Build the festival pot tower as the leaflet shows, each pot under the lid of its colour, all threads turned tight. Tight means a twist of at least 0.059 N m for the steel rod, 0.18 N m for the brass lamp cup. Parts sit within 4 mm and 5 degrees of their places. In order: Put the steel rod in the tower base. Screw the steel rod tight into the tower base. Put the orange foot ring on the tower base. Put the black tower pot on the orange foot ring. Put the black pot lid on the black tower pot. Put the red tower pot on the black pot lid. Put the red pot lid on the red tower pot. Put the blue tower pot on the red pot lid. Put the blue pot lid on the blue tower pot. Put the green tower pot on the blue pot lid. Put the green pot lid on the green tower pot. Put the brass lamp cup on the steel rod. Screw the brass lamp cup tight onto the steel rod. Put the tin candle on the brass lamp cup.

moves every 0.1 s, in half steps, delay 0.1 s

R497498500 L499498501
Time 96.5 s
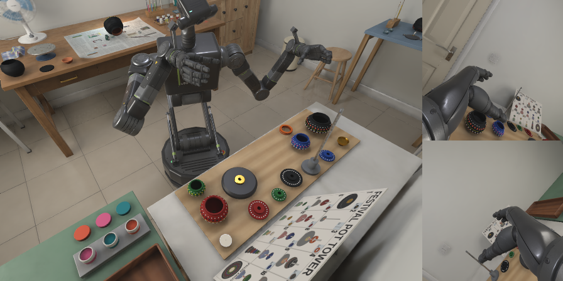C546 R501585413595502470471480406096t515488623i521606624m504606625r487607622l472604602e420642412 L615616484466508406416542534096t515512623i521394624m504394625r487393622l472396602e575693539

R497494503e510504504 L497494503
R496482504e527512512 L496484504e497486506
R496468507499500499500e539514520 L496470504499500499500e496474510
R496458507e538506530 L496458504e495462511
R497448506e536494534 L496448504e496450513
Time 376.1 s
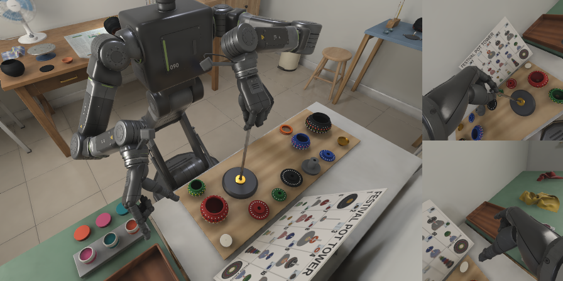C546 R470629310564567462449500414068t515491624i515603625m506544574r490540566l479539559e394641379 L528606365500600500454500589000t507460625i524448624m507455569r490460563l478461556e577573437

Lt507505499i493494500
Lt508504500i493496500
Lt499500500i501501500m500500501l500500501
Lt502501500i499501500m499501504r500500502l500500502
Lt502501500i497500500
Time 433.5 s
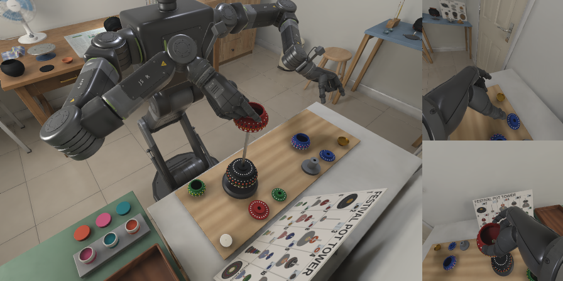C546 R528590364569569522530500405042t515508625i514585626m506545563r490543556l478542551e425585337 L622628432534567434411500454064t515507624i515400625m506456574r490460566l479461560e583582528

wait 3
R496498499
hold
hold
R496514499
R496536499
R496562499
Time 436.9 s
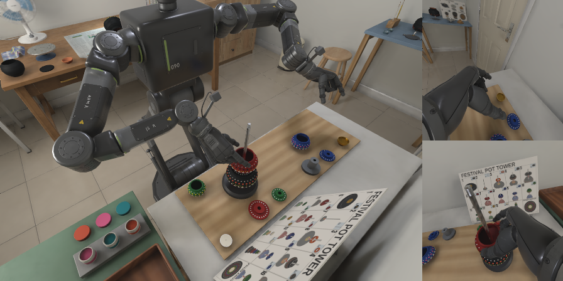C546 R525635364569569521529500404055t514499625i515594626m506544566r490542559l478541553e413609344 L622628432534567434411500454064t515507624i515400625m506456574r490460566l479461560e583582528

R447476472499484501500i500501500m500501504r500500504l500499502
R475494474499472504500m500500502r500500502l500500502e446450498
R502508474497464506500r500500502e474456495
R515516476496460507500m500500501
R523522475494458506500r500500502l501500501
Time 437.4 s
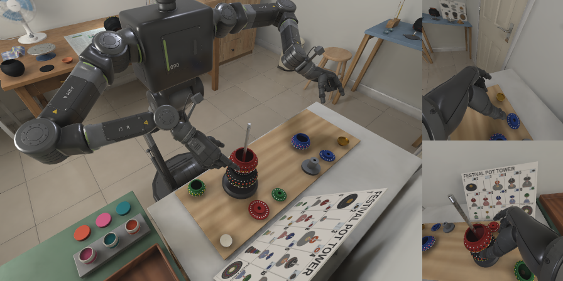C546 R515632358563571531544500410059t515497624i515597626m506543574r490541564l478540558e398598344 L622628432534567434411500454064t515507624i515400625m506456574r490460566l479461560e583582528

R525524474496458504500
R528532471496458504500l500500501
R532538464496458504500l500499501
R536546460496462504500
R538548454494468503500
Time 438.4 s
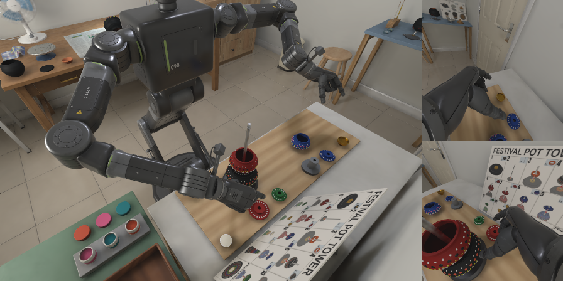C546 R531654340530578555587500452059t515497624i515597626m506544574r490541566l478539560e421599340 L622628432534567434411500454064t515507624i515400625m506456574r490460566l479461560e583582528

R534552458497488500500
R522534471497492500500
R508516486
R500504494
hold
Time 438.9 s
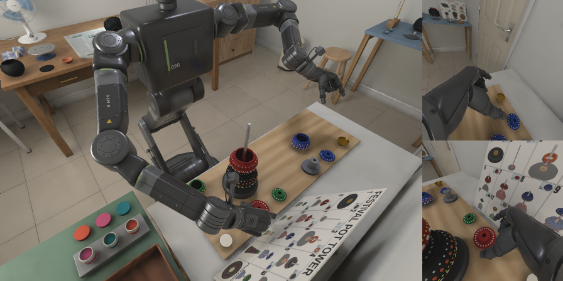C546 R539666331523579557592500462059t515497624i515597626m506544574r490541566l478539560e438609345 L622629432534567434411500454064t515507624i515400625m506456574r490460566l479461560e583582528

hold
R503512506t500501500
R507528513t500503501i500497501r500500499
R509538520t500508501i500492501m500500498r500500497l501501498
R508538521t500501500i500499500m500500501r500499500l501500500
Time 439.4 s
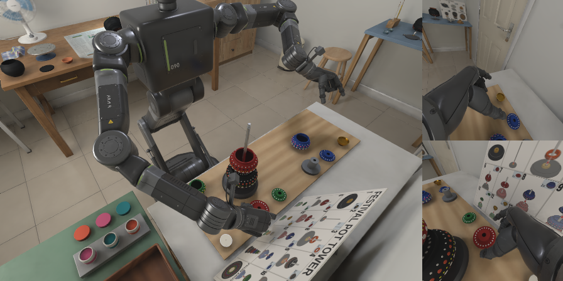C546 R540670332523579556592500461056t515498625i515596626m506544574r490541566l478539559e440612346 L622628432534567434411500454064t515507624i515400625m506456574r490460566l479461560e583582528

R505534518t500505500i500496500m500500499r500500499l500500499
R503530517t500496499i500504499m500500501r500500502l500500501
R502518510t500496499r500500501
hold
hold
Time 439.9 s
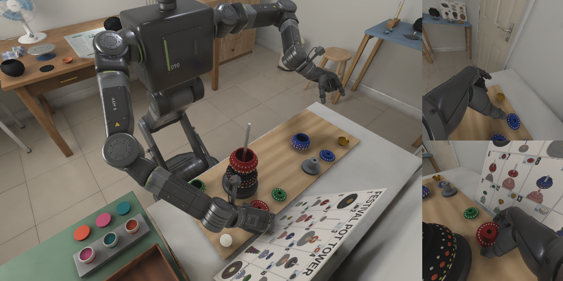C546 R542677336523579556592500461055t515499624i515595626m506544574r490540566l479539559e442615349 L622628432534567434411500454064t515507624i515400625m506456574r490460566l479461560e583582528

Ri500501500
hold
Rt500506500i500495500
R497498503i500495500
Rt500506500
R497498503t500506500i500496500
Rt500506500i500496500
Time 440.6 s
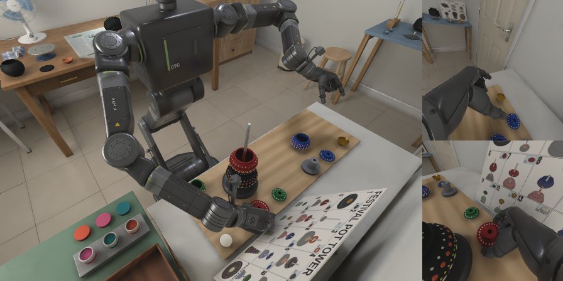C546 R542677336523579556592500461049t516503624i515591625m506544574r490540566l479539559e441615349 L622628432534567434411500454064t515507624i515400625m506456574r490460566l479461560e583582528

Rt499506500i500495500
Rt499501500i500495500
Rt500504500i500496500r500500499
Rt500508500i500493500m500500497r500500497l500500498
Rt500509500l501500497
Rt500510500i500492500m500500497r500500497
Rt500509500m500500497r500500497l501501497
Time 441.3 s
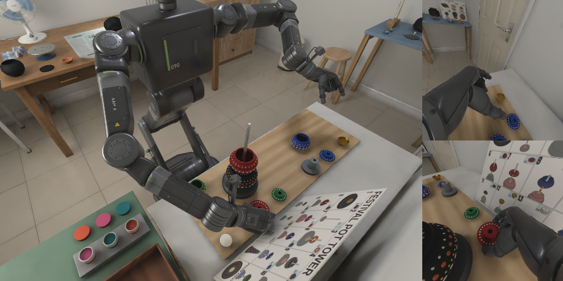C546 R542677336523579556592500461043t516507624i515588625m506544571r490540563l479539557e441615349 L622628432534567434411500454064t515507624i515400625m506456574r490460566l479461560e583582528

Rm500500497r500500497
R497496500m500500497r500500497l500500498
R497480500m500500497r500501497l500500498e493484490
R497460500e485474483
R499438499501504499500m500500497l500501498e478462476
R497426503501506499500
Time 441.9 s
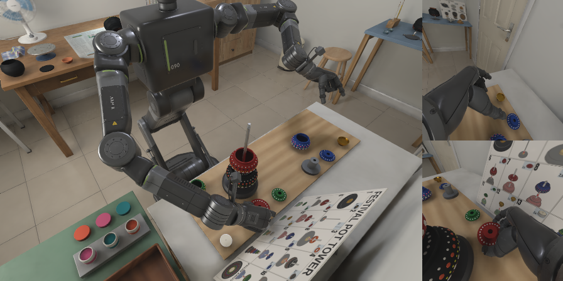C546 R542672336524579556592500461043t515507624i515588625m506544566r490541559l479540553e440613347 L622629432534567434411500454064t515507624i515400625m506456574r490460566l479461560e583582528

R494410506500514500500m500501498r500501499l500501499
R492402509500520500500
R489390512500528500500
R488386513501534499500e458386468
R486382517501536499500e463386475
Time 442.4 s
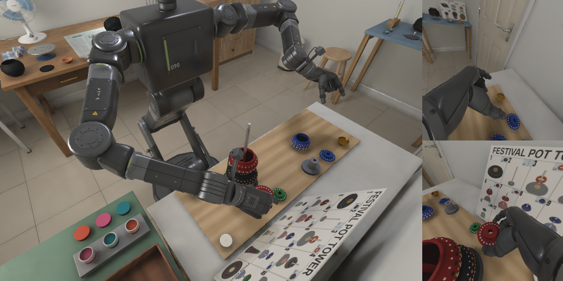C546 R541650337532579552585500447044t515507624i515588625m506545564r490542558l478541552e430598340 L622628432534567434411500454064t515507624i515400625m506456574r490460566l479461560e583582528

R488386519503536500500e466414487
R488384519501538501500e469446495
R490378516500540500500e472456498
R489376514500540500500e482454499
R488380516501540499500e494452500
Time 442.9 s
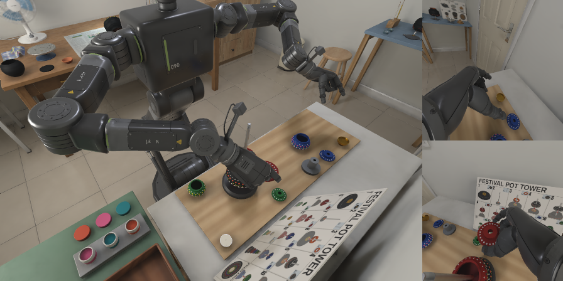C546 R539622341547579539565499424044t515507624i515588625m506545564r490542558l478541552e422579337 L622628432534567434411500454064t515507624i515400625m506456574r490460566l479461560e583582528

R485384524501540499500e506446503
R481396534501538501500
R474420550501532501500
R466452562501524501500
R461480570500516500500
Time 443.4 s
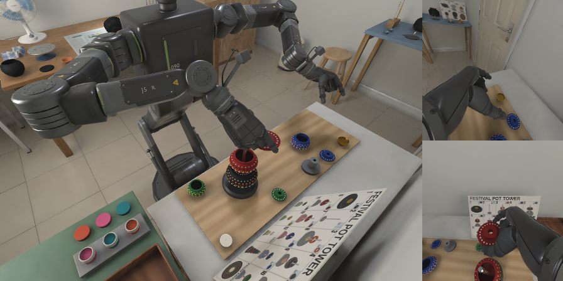C546 R534598350557579522537499407044t515507624i515588625m506545564r490542558l478541552e422566337 L622628432534567434411500454064t515507624i515400625m506456574r490460566l479461560e583582528

R459496575501512501500e511486503
R465502566501510501500e514484502
R472504553501508501500
R482502530
R490502513
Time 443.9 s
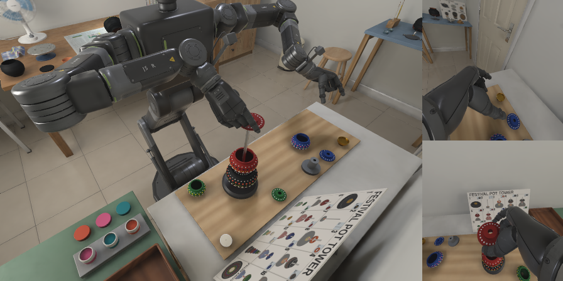C546 R528597364559579518530499404044t515507624i515588625m506545564r490542558l478541552e424563338 L622628432534567434411500454064t515507624i515400625m506456574r490460566l479461560e583582528

hold
hold
hold
hold
R500502500
R500504500
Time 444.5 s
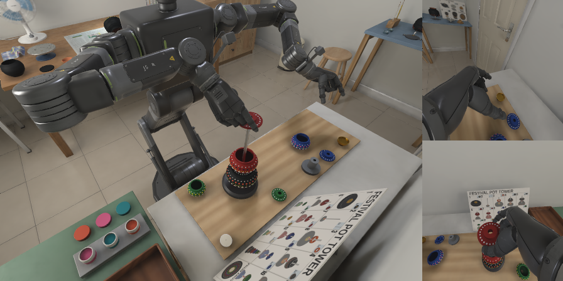C546 R527598364559579518530500404044t515507624i515588625m506545564r490542558l478541552e425563338 L622628432534567434411500454064t515507624i515400625m506456574r490460566l479461560e583582528

R500508500
R499508499
R499510499
R497510500
R497510500
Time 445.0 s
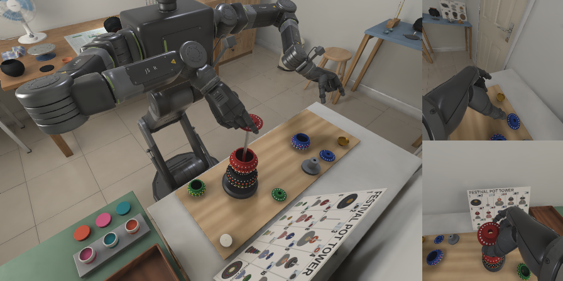C546 R528600364559579518530500404044t515507624i515588625m506545564r490542558l478541552e425564337 L622628432534567434411500454064t515507624i515400625m506456574r490460566l479461560e583582528

R497508500
hold
hold
hold
R497514500
R497534500
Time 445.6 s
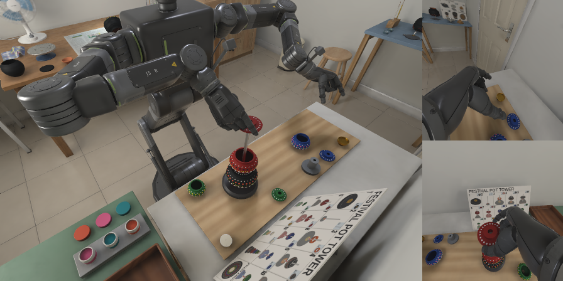C546 R528602365559579518530500405044t515507624i515588625m506545564r490542558l478541552e425566337 L622628432534567434411500454064t515507624i515400625m506456574r490460566l479461560e583582528

R497558500
R499570499e501536496
R497580497
R499580499
R497582500
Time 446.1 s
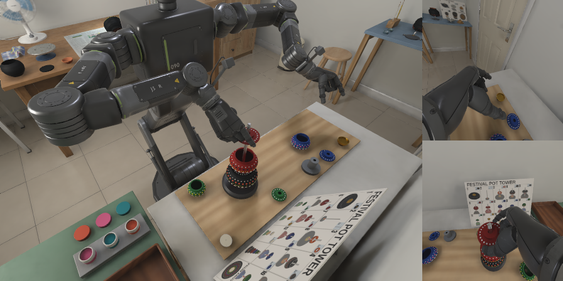C546 R528615364559579518530500405044t515507624i515588625m506545564r490542558l478541552e426573337 L622628432534567434411500454064t515507624i515400625m506456574r490460566l479461560e583582528

R497578500e504548501
R497566500e506536503
R497550497
R499532499
R496522499
